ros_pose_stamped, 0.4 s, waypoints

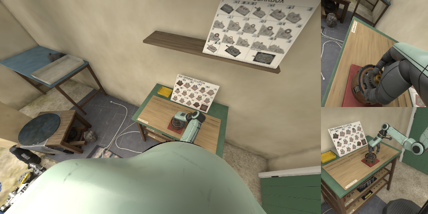R 515 64 121, 0 -1 -100, 35 94 0, 28, tips 19 22 149, 20 86 149, 8 52 89, -13 48 80. Base. Camera 53 18 966, 53 25 -81, 43 -90 0
pose: {position: {x: 0.5149, y: 0.0636, z: 0.1212}, orientation: {x: 0.177, y: 0.984, z: -0.003, w: 0.001}}
gripper: {position: 0.0283}
thumb: {thumb_x: 0.0194, thumb_y: 0.0217, thumb_z: 0.1488}
index: {index_x: 0.0201, index_y: 0.0862, index_z: 0.1492}
middle: {middle_x: 0.0075, middle_y: 0.0519, middle_z: 0.0889}
ring: {ring_x: -0.0134, ring_y: 0.0482, ring_z: 0.0799}
base: {forward: 0.0000, left: 0.0000, turn_left: 0.000}

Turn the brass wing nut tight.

pose: {position: {x: 0.5573, y: 0.0505, z: 0.1212}, orientation: {x: 0.080, y: 0.997, z: -0.001, w: 0.000}}
gripper: {position: 0.0310}
thumb: {thumb_x: 0.0194, thumb_y: 0.0214, thumb_z: 0.1488}
index: {index_x: 0.0190, index_y: 0.0919, index_z: 0.1502}
middle: {middle_x: 0.0075, middle_y: 0.0521, middle_z: 0.0892}
ring: {ring_x: -0.0134, ring_y: 0.0481, ring_z: 0.0795}
